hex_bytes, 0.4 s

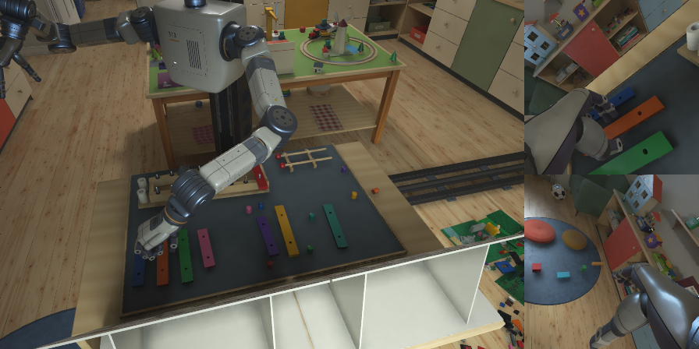R -736 469 935, 0 100 0, -48 0 -88, 96, tips 15 -12 123, 21 106 124, 4 106 125, -13 107 122, -28 104 102. L -250 688 495, 0 100 0, 97 0 23, 33, tips 15 -23 124, 24 -71 125, 6 -71 125, -10 -40 66, -22 -39 59. Base. Camera 720, 0 66 75, 100 0 0

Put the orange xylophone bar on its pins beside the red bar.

8008008008008008000008008008008008008008008008008008008008008008008017F885D800800800E528007B680080385680180086B802800800800800800800800800800
